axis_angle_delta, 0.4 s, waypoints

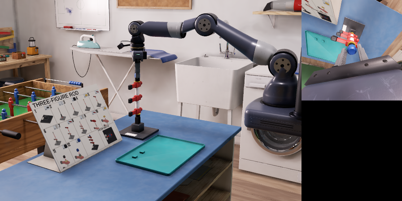R 721 118 1046, 1 0 -100, 61 -79 0, 36. Base. Camera -308 1640 1407, 51 -82 -26, -85 -53 0

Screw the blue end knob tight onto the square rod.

position: 0.0 0.0 0.1; rotation: 0.00 0.00 1.00 11.6; gripper: 3.6
base: 0.0 0.0 0.0
